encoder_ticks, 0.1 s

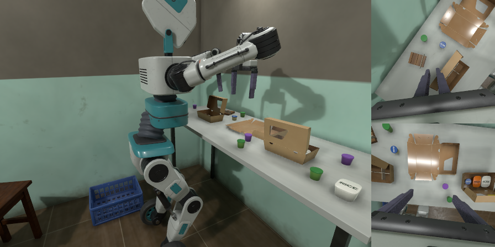R joints 120 45 -97 109 -65 97 -116, 398 -188 233, 0 0 -100, 0 -100 0, 128. L joints 97 40 -78 89 95 -97 8, 524 188 201, 11 -12 -99, -67 -74 1, 20. Torso joints 308. Base. Camera -257 -946 390, 38 87 -31, 91 -41 -1
3416,2563,944,3289,1306,3150,729,128,3151,2508,1165,3065,3126,941,2138,20,308,0,0,2048

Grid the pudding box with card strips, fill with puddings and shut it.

3416,2562,944,3288,1307,3150,729,128,3107,2501,1156,2993,3097,979,1965,20,308,0,0,2048
